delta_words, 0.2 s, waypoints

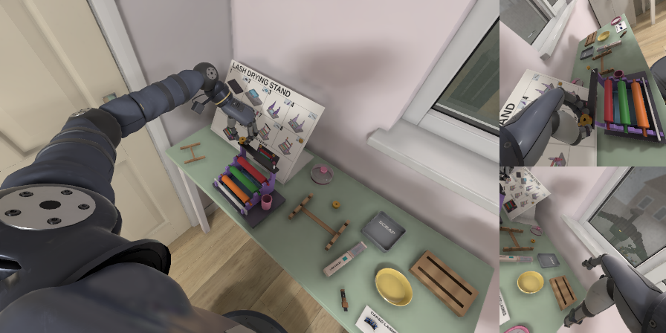R 454 474 20, 8 94 33, 21 -34 92, 96, tips 15 -12 123, 24 105 125, 7 107 126, -10 40 66, -21 39 60. L -23 537 544, 2 100 1, -95 1 30, 18, tips 15 -30 124, 24 -62 125, 6 -62 125, -10 -42 56, -22 -41 51. Base. Head 33 51. Camera 703, 0 78 62, 100 0 0

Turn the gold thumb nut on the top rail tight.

R right 0i500501500m500500500r500500500l501500500 L right 0 cw 20 close 15t499493498i500503499m500504498r500499499l500500500 B500500500 E499500
